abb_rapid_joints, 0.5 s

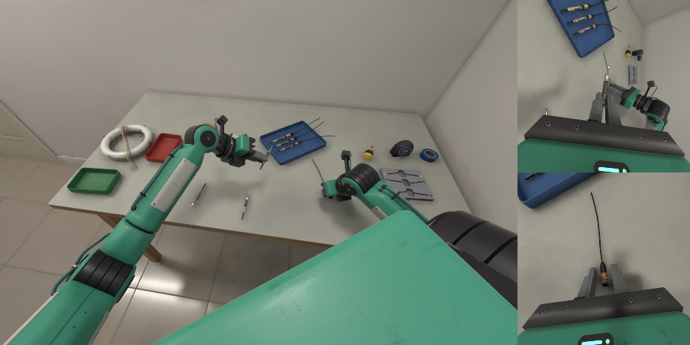R joints -24 39 13 125 28 -76 -151, 416 -461 816, 44 -12 -89, -26 -97 0, 28. L joints 47 -4 -53 78 71 -69 -158, 545 -255 958, -13 -79 -60, -52 -46 72, 7. Torso joints 678. Camera 123 -36 1464, 57 -28 -77, -44 -90 0
T_ROB_R: MoveAbsJ [-24.2,39.2,12.5,125.2,28.3,-76.4,-151.2], vmax, fine, tool0;
T_ROB_R: g_MoveTo 28.0;
T_ROB_L: MoveAbsJ [47.1,-4.4,-53.0,78.4,70.6,-68.9,-158.4], vmax, fine, tool0;
T_ROB_L: g_MoveTo 7.0;
Set_torso [678.0];

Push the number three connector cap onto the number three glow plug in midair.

T_ROB_R: MoveAbsJ [-24.5,39.1,12.6,125.3,28.0,-75.9,-151.2], vmax, fine, tool0;
T_ROB_R: g_MoveTo 0.0;
T_ROB_L: g_MoveTo 0.0;
